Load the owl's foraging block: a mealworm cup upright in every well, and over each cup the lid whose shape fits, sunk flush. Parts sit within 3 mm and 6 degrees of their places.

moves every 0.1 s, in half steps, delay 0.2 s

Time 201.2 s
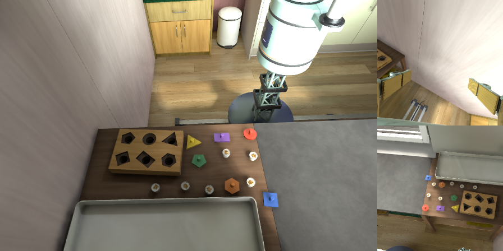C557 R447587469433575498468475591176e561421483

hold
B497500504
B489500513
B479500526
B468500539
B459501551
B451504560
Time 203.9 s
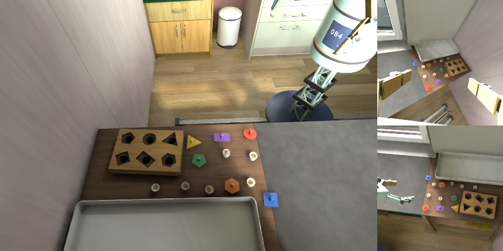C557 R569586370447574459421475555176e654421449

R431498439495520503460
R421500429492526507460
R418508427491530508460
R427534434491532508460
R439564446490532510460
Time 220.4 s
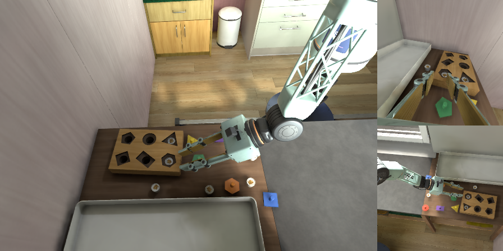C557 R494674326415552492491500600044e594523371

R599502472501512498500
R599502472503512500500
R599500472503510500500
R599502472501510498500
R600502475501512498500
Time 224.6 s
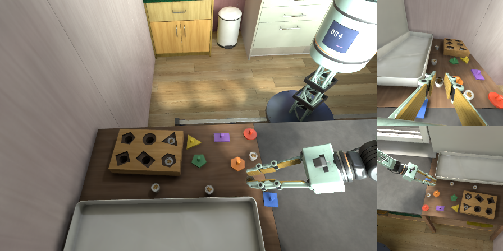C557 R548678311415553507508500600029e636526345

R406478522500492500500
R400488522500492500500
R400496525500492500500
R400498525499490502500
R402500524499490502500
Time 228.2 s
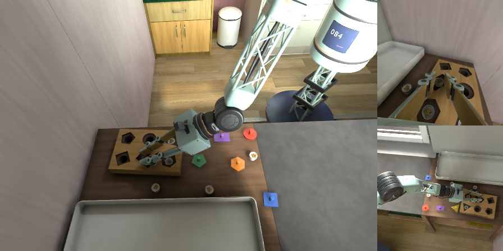C557 R454678332416553485483500599029e573534387

hold
hold
hold
R503500500501500498500
R517492501504498495500
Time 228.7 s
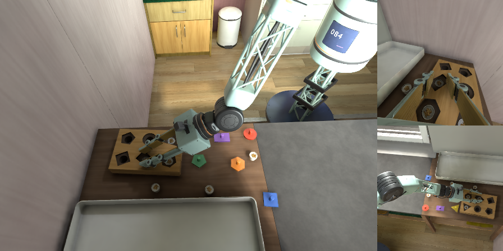C557 R454678332416553485483500599044e573534387

R534482502506496492500
R550482502513492484500
R558488501516488477500
R564492503518486471500
R567494503515484468500
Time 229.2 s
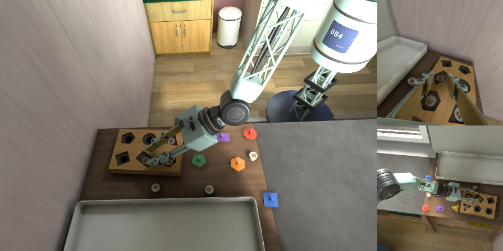C557 R463675332422560485478495597044e576526387

R566498501511480468500
R563500504508478468500
R557498505504476470500
R555502505501476470500
R553502507496476473500
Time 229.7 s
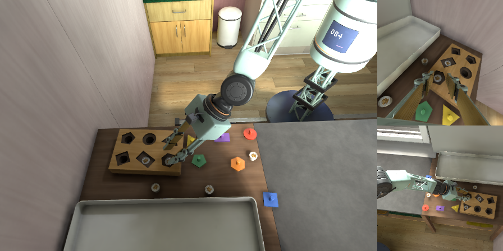C557 R480674333442579481460492591044e579511392

R552502506492476475500
R550504512492478478500
R542506511490482484500
R531504507490486490500
R523502506491490492500
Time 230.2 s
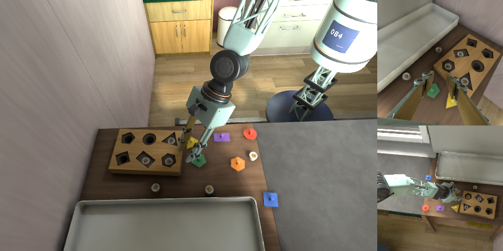C557 R492674334463588469442505581044e577502401

R526502506491490492500
R527502504491488492500
R538502507486484492500
R551504510479480491500
R559504509475478493500
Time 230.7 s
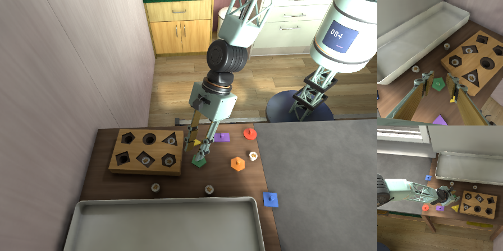C557 R499674335473587458434515574044e574500406

R567502510473478496500
R572502509470480502500
R577502510471482507500
R579504510473484512500
R586504508476488517500
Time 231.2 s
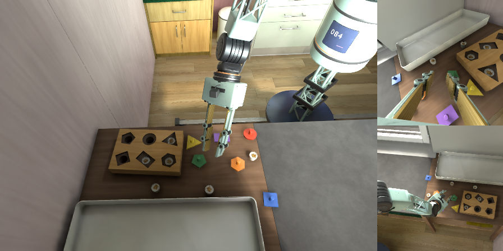C557 R517674338482575436423529556044e569500414

R591504509481490523500
R597504506487490528500
R600508506492490532500
R592510504496490530500
R577514503502492527500
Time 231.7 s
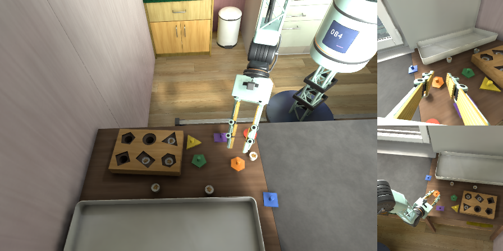C557 R541674341474559424412518544044e568506410

R556518501503494518500
R534520499502496510500
R514514498501496506500
R507508498
R503502500
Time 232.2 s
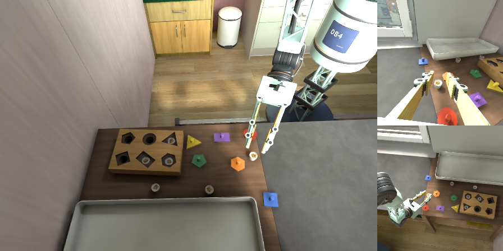C557 R556678342467555423408500540044e573514398

hold
hold
hold
hold
R498518493
R494532485
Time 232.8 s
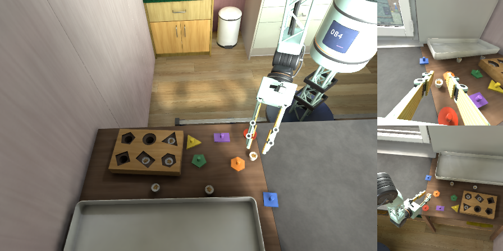C557 R556678342467554423408500539044e572515397

R494532485
R496520492
R500508497
hold
hold
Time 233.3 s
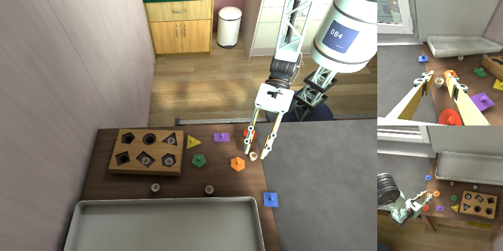C557 R555684339467554423408500539044e571521395

hold
R500500500500500500483
R500500500
hold
hold
hold
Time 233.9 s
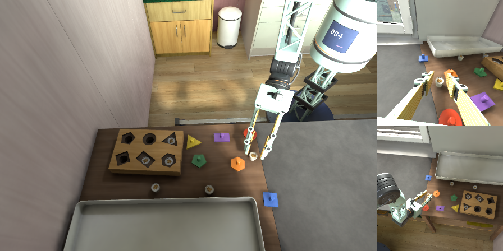C557 R555685339467554423408500539044e571521395

hold
R498496499
R494478501500502500497
R485458503
R461446507500502500500
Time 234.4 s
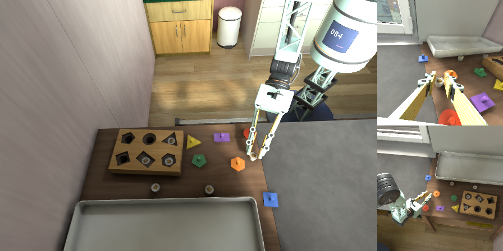C557 R555684339467554423408500539029e571521395

R436448513501504498500
R413460515501504498500
R401474518500504500500
R395488519500506500500
R397494520500508500500
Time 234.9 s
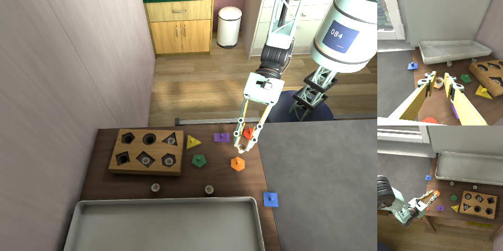C557 R539672341465555424409500542029e571508404

R397498520500508500500
R394500520500508500500
R395500519500510503500
R397500517500510503500
R395500519502510501500
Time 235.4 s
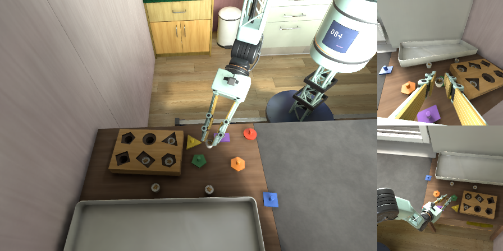C557 R510671346461555426412501547029e562508418

R395500519502510501500
R395498519500510503500
R397500517499510502500
R395500519500508500500
R398500518502508501500
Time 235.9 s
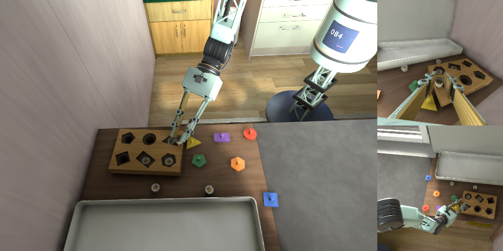C557 R482671351456555429415501553029e555513427

R409500517500508503500
R426502512
R450504508500506503500
R469504503
R487502500
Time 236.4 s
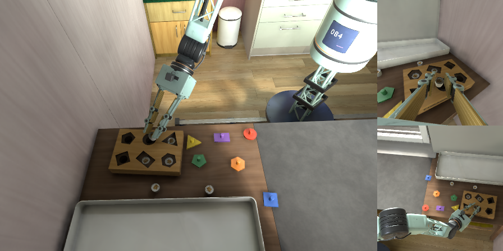C557 R457671356454555431417501556029e549520434

R496504499
hold
hold
R500500500
hold
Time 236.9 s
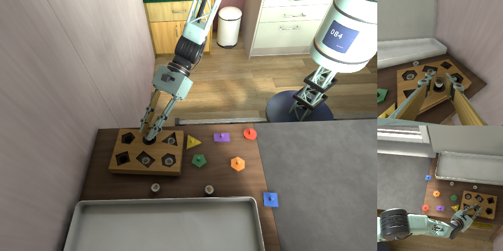C557 R455672356452555431418500558029e548522434

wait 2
R500516500
R500532500
R498534499
R500520500
R502508501
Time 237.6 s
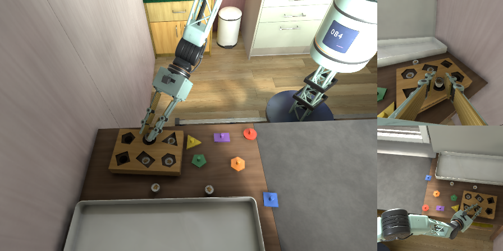C557 R455675356452555432418500558029e548525434

R500504500
hold
hold
R500500500500500500515
hold
hold
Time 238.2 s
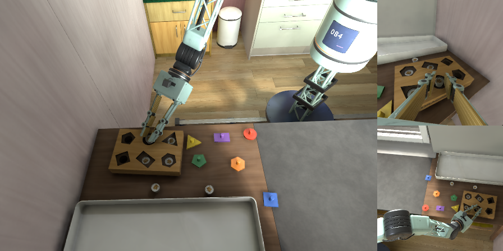C557 R454678356452554432418500558029e547527434

hold
R504498498
R516490487500498500500
R531484474500496500500
R552484457500492500500
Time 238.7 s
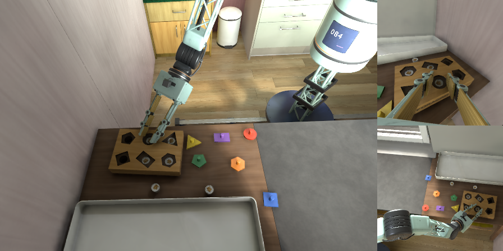C557 R455678356452554431418500558044e547527434

R568488444500486500500
R578494434498482499500
R583498431497478500500
R585502429497474500500
R585500429497474500500
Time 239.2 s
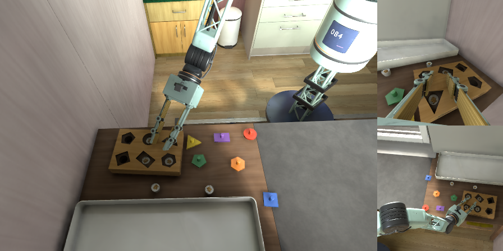C557 R469674344458554427413500550044e552522426

R583502431498474499500
R585502429498474499500
R583502431497474497500
R582504433497476497500
R573510441496480499500
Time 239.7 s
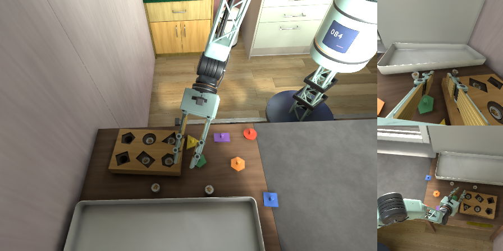C557 R493674325474553419405499530044e557522416

R559514452497484500500
R539516470498490499500
R521514483498494499500
R508510493
R501506498
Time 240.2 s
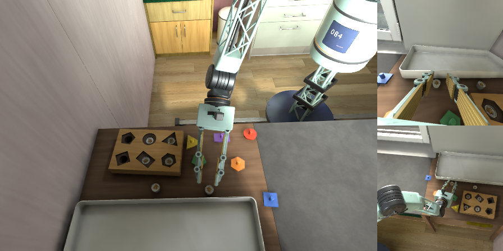C557 R510677311486552416401500516044e561525407

hold
hold
hold
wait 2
R499518492
R498532483500498500500
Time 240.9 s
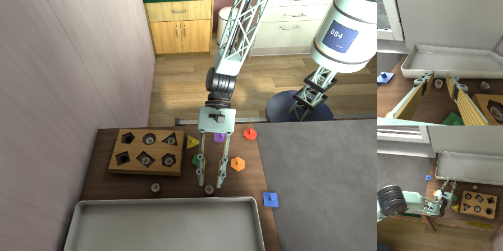C557 R511679310488551415401500515044e561527406

R498534483
R500518490
R501506496
R501504498
hold
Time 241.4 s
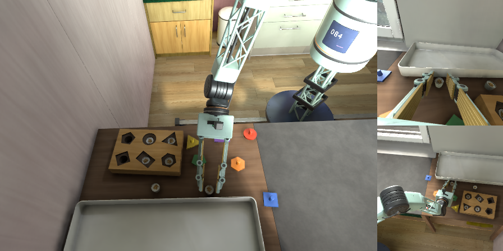C557 R511684307489551415401500513044e560533405

hold
R500500500500500500483
hold
hold
hold
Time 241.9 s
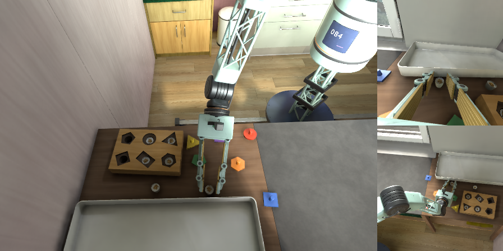C557 R511685307488551415401500514039e560533404

R498496499
R494478501500502500500
R485456506500504500497
R459444516500508500500
R432446525500514500500
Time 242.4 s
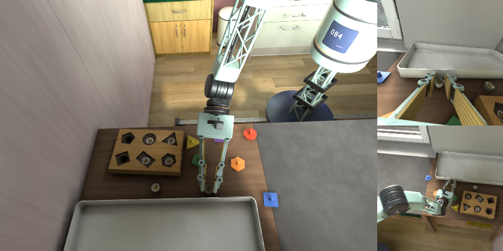C557 R510682307487551415401500515029e561531405

R411462534501518498500
R399476537500520500500
R395490539500522500500
R393498540502526501500
R393498540500528503500
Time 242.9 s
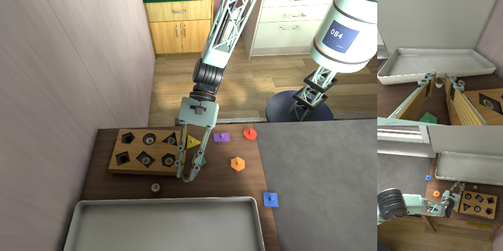C557 R488671315476552418404501529029e559524412

R393500537500528503500
R392502539500530503500
R392500539502530501500
R392502539502528501500
R395502539500524503500
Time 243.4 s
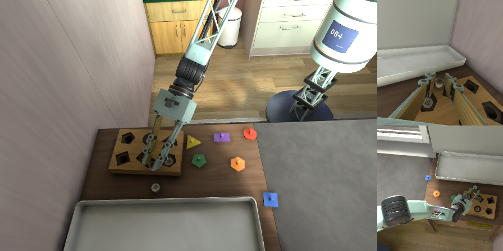C557 R459671325458552426413501550029e554528418

R407502536500520503500
R423502528500518503500
R448502517500514503500
R467506509
R483506505
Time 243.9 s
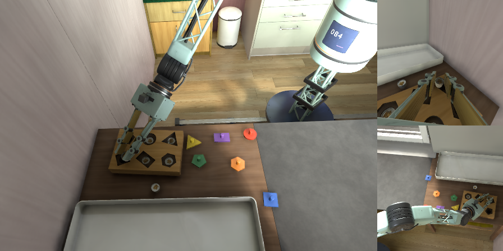C557 R435671334446552434423501563029e549536422

R493504502
hold
hold
R500500500502502501500
R500500500
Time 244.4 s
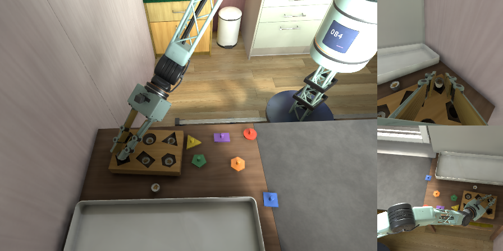C557 R432672335444552435424500565029e548539423

hold
hold
R500516500
R498532499
R498534499497500500500
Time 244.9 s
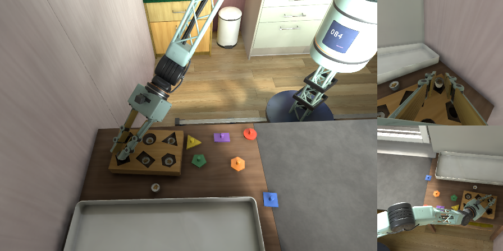C557 R431672335444552436425500566029e549538422

R500520500
R502510501
hold
R500500500
hold
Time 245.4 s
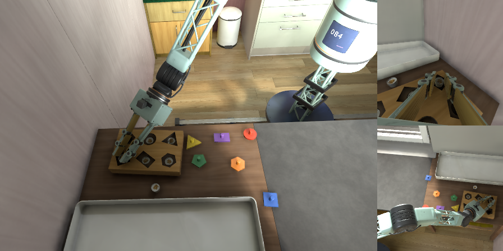C557 R431678335444551435425500566029e547544422

hold
hold
R500500500500500500515
hold
hold
hold
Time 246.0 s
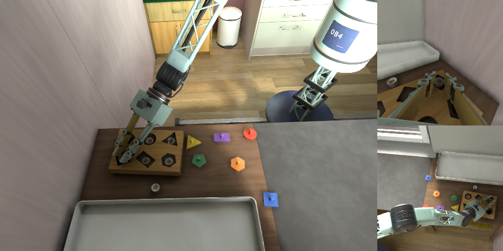C557 R431678335444551435425500566032e547544422

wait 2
R507496495
R520486485500496500500
R536482475500488500500
R548486466501478498500
R551494462501470498500
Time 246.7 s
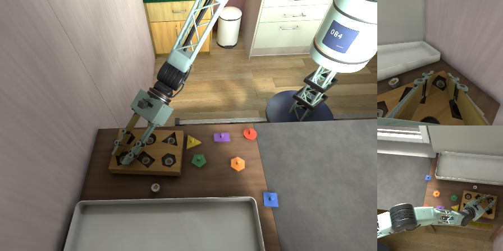C557 R433677333444551434424500565044e548542421

R551496462500466500500
R550498463498466499500
R549500465498464499500
R549502465498464499500
R550506466500464497500
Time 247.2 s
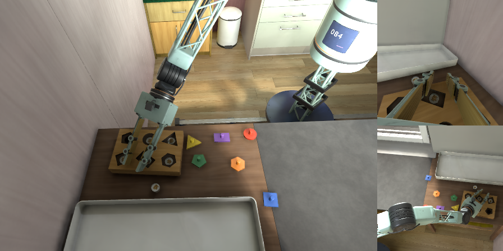C557 R446674324461552424411499545044e548541422

R550508466500466497500
R546510468498470499500
R536514475498478499500
R524520483498484499500
R512514492
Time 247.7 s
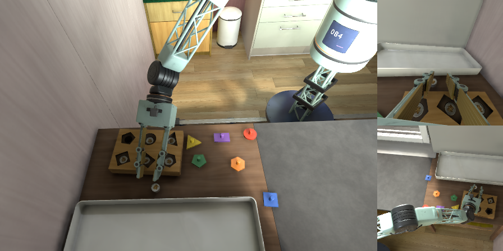C557 R460676314486552416401499517044e547548421

hold
R501502498498498499500
hold
hold
hold
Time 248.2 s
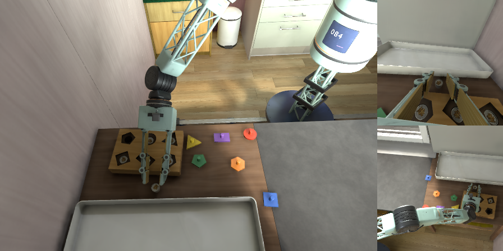C557 R463678312492552415400500509044e546553421

hold
hold
R499516492
R498532486
R500534484
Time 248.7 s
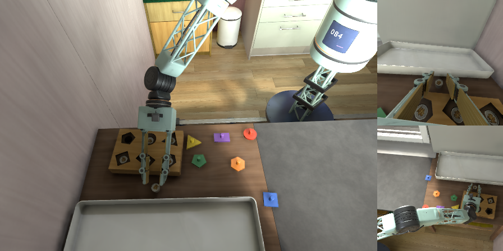C557 R463679312493552415400500509044e546554421

R500518490
R500508497
hold
R500500500
hold
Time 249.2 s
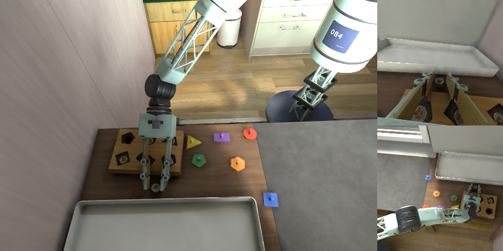C557 R463685309493552415400501509044e546561419

R500500500499500502483
hold
R500500500500500500500
hold
hold
hold
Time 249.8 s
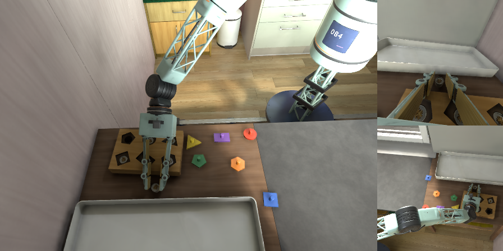C557 R463685309492551414400500509031e546561419

R500496500
R500478500500502500497
R497458503500504500500
R493438512500510500500
R486434527503516500500
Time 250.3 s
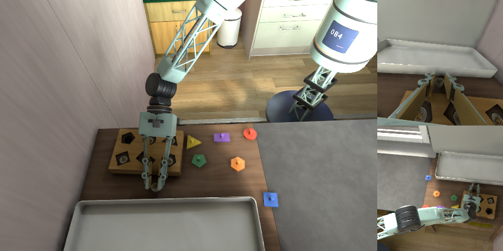C557 R462682309491551414401500510029e547559419

R472454552503520500500
R457482573501522498500
R447502583501526498500
R448500584500528500500
R449498582500530500500
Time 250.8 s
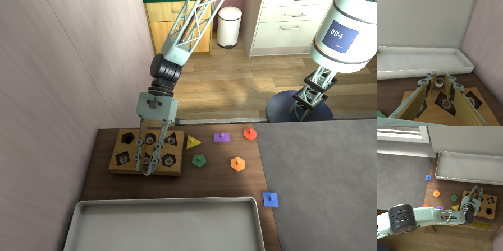C557 R455671322476551418404500528029e548540424

R448502584502530501500
R447502583502528501500
R448500581503528500500
R452502572503524500500
R462500560502518501500
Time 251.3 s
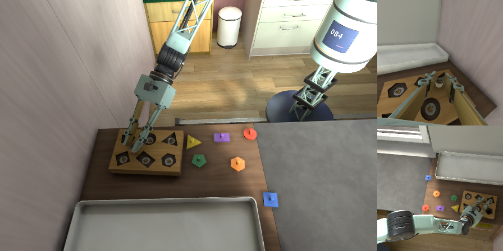C557 R441671345456551426414500552029e545534432

R473504540502512501500
R483506525
R491506511500504500500
hold
R500500500502502501500
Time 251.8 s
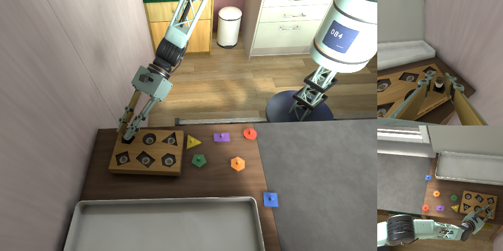C557 R433671357448551432421500561029e544533438

hold
hold
hold
hold
R500518500
R498532499
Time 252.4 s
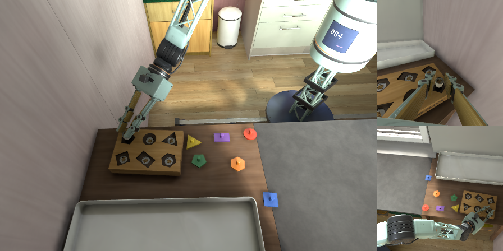C557 R433672357447551433422499562029e544533437

R498534499
R500520500
R500510500
hold
hold
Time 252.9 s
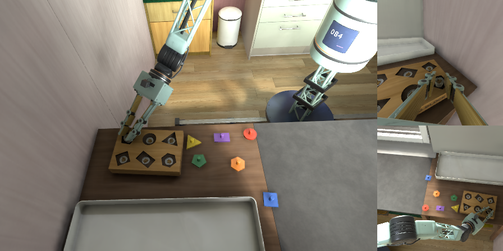C557 R433678357447551433421499562029e543538437

hold
R500500500500500497515
hold
R500500500500500500500
R500500500
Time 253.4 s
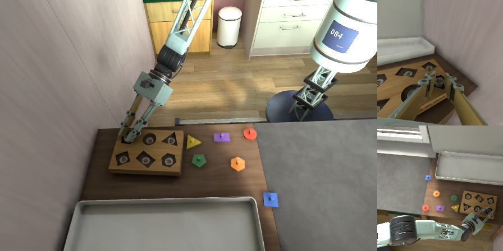C557 R432678357447552433422500562029e542539437

R504500501
R519492502500498500500
R540484504500496500500
R566482504501492498500
R586488505501488498500
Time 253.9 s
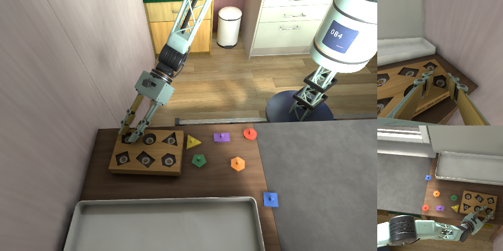C557 R435677357447551432421500561044e543537437

R599494505501484498500
R603498506501480498500
R606502505500476497500
R607500507500474497500
R607500507501474496500
